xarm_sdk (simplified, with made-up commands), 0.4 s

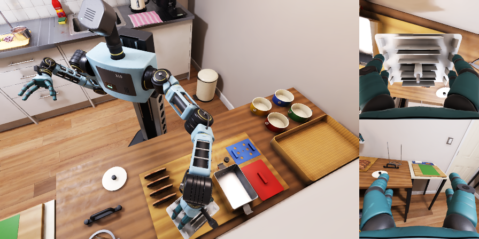R 307 -353 1091, 86 50 -14, 52 -83 19, 112, tips 19 -66 131, 19 66 131, -19 66 131, -19 -66 131. L 508 536 1027, 1 0 -100, 85 -53 0, 112, tips 19 69 128, 19 -72 127, -19 -72 127, -19 70 128. Base. Camera 646 543 1706, -57 -22 -79, -36 93 -1
right.set_servo_cartesian([306.9, -352.7, 1091.0, 125.2, -76.4, 85.8])
right.set_gripper_position(850)
right.move_thumb(18.6, -65.8, 131.2)
right.move_index(18.6, 65.7, 131.2)
right.move_middle(-18.6, 65.7, 131.2)
right.move_ring(-18.6, -65.7, 131.2)
left.set_servo_cartesian([508.1, 535.9, 1027.3, 179.7, -0.5, 57.8])
left.set_gripper_position(850)
left.move_thumb(18.6, 69.3, 128.3)
left.move_index(18.6, -72.3, 127.1)
left.move_middle(-18.6, -72.2, 127.3)
left.move_ring(-18.6, 69.7, 128.3)
base.move(0.0, 0.0, 0.0)

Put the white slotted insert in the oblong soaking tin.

right.set_servo_cartesian([306.5, -351.8, 1091.3, 125.3, -76.3, 85.7])
left.set_servo_cartesian([438.3, 591.9, 1029.6, 180.2, -0.1, 85.8])
left.set_gripper_position(844)
left.move_thumb(18.6, 30.4, 134.2)
left.move_index(18.6, -11.4, 130.1)
left.move_middle(-18.6, -11.3, 130.2)
left.move_ring(-18.6, 12.7, 131.3)
base.move(-0.1, 0.1, 0.0)
